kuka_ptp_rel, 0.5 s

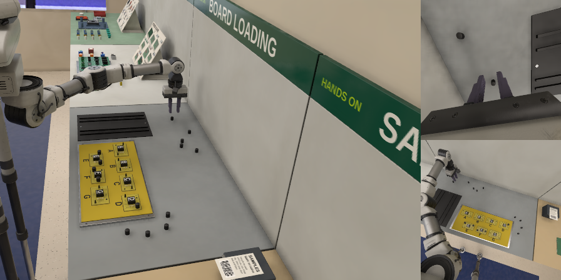R joints -52 92 86 49 91 95 93, 848 314 930, 0 0 -100, -100 0 0, 27. Torso joints 627. Base. Camera 427 -1360 1729, 30 82 -48, 95 -30 9

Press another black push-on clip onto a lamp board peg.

PTP_REL {A1 0.04, A2 -0.01, A3 0.01, A4 -0.06, A5 0.01, A6 0.00, A7 0.02}
SET_base({forward 0.0, left 59.7, turn_left -0.45})
